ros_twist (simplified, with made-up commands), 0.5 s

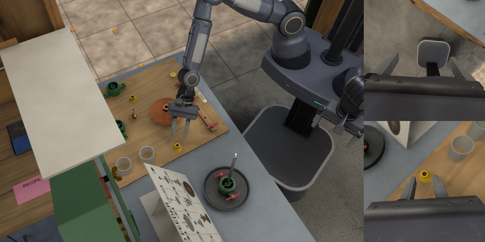R 615 -297 71, 61 29 -74, 43 -91 0, 36. L 413 162 301, 0 0 -100, 0 -100 0, 110. Base. Camera 1156 147 1306, -41 -33 -85, -62 78 0

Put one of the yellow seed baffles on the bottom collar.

right_twist: {linear: {x: 0.043, y: 0.021, z: -0.056}, angular: {x: 0.00, y: 0.00, z: 0.00}}
right_gripper: {position: 0.036}
left_twist: {linear: {x: 0.000, y: 0.000, z: 0.000}, angular: {x: 0.00, y: 0.00, z: 0.00}}
left_gripper: {position: 0.110}
cmd_vel: {linear: {x: 0.000, y: 0.000}, angular: {z: 0.000}}
